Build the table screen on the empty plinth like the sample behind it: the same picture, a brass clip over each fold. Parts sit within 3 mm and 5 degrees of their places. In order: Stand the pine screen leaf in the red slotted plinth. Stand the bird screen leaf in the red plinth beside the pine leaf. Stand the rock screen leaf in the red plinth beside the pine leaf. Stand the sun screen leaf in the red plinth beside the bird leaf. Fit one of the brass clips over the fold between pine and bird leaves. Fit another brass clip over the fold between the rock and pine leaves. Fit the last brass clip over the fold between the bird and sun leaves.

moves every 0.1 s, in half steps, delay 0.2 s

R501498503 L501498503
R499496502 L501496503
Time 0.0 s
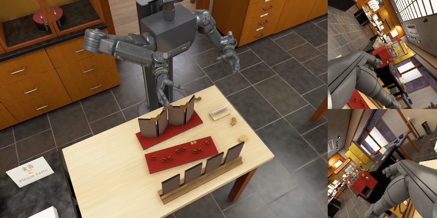C553 R506701418575512435434505425081t513490603i518589604m503590605r489590602l476588586e420678480 L571719480437483424425485565081t513510603i518411604m503411605r489410602l476412586e595785570

R499490502e501490498 L499490502e500492500
R498480503e501480498 L499480502e499482502
R500468504e501468498 L498470503e499470502
R500458504e503460499 L500460504e499460502
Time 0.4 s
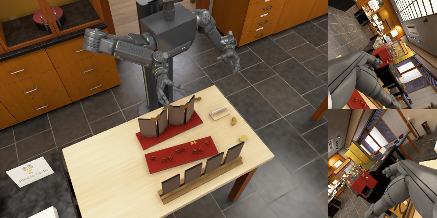C553 R506701418575512435434506425081t513490603i518589604m503590605r489590602l476588586e420678480 L571719480437483424425484565081t513510603i518411604m503411605r489410602l476412586e596784570

R501448503e503452499 L501450503e501452498
R501440503e501446503 L501440503e502444492
R499436502e501446503 L499438502e503444490
R499442502e502448501 L499442502e503446495
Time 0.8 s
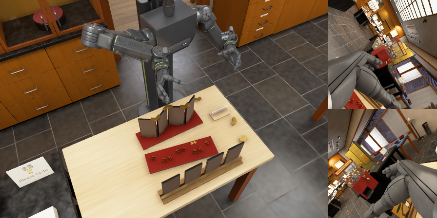C553 R506693418575512435434506425081t513490603i518589604m503590605r489590602l476588586e420672480 L571711480437483424425484565081t513510603i518411604m503411605r489410602l476412586e596778570

R499444502e502448501 L499444502e502448497
R500450504e503450499 L501448503e500450500
R500448504e501450498 L501448503e500450500
R500448504e501448498 L500448504e500450500
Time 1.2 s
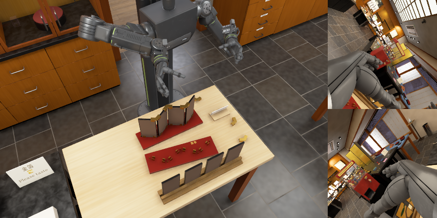C553 R506682418575512435434505425081t513490603i518589604m503590605r489590602l476588586e420662481 L571700480437483424425484565081t513510603i518411604m503411605r489410602l476412586e596768568

R499448502e501448498 L498450503e499450502
R499448502e503448499 L498448503e500450500
R499450502e503450499 L499450502e500450500
R501450503e501450498 L501450503e500452500
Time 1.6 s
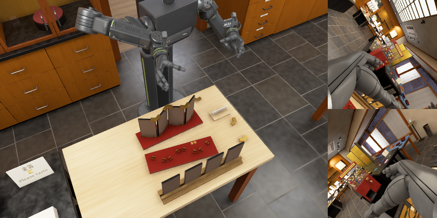C553 R506673418575512435434506425081t513490603i518589604m503590605r489590602l476588586e420653481 L571692480437483424425484565081t513510603i518411604m503411605r489410602l476412586e596759568

R500452504e502452497 L501452503e499452502
R500448504e501450498 L501448503e500450500
R500446504e503448499 L501446503e501448498
R499446502e503448499 L498448503e500450500
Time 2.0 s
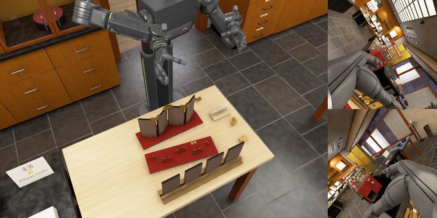C553 R506665418575512435434506425081t513490603i518589604m503590605r489590602l476588586e420644481 L571683480437483424425484565081t513510603i518411604m503411605r489410602l476412586e596750568

R499448502e503448499 L498448503e500450500
R499448502e501448498 L498448503e500450500
R500448504e501448498 L501448503e499450502
R500446504e501448498 L501448503e499448502
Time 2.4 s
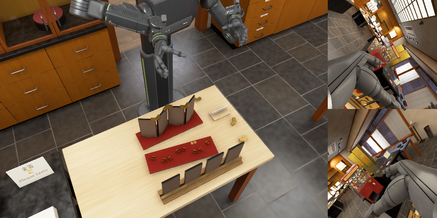C553 R506656418575512435434506425081t513490603i518589604m503590605r489590602l476588586e420635481 L571674480437483424425484565081t513510603i518411604m503411605r489410602l476412586e596741568

R500446504e503448499 L501448503e499448502
R501448503e503448499 L501448503e499448502
R501448503e503448499 L501446503e500448500
R499448502e503448499 L500448504e500448500
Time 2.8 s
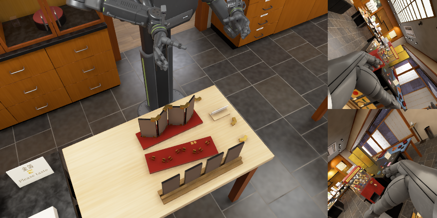C553 R506646418575512435434506425081t513490603i518589604m503590605r489590602l476588586e420626481 L571665480437483424425484565081t513510603i518411604m503411605r489410602l476412586e596732568

R498450503e501450498 L498450503e499450502
R498456503e502452497 L498458503e496454507
R500464504e504458493 L499466502e494460510
R501476503e503470495 L501476503e496472507
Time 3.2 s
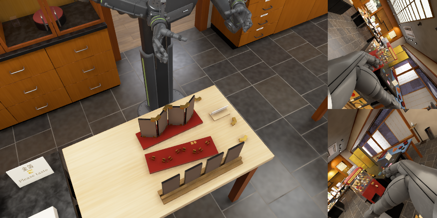C553 R506638418575512435434506425081t513490603i518589604m503590605r489590602l476588586e420617481 L571656480437483424425484565081t513510603i518411604m503411605r489410602l476412586e596723569

R501486503 Le498486503
hold
hold
hold
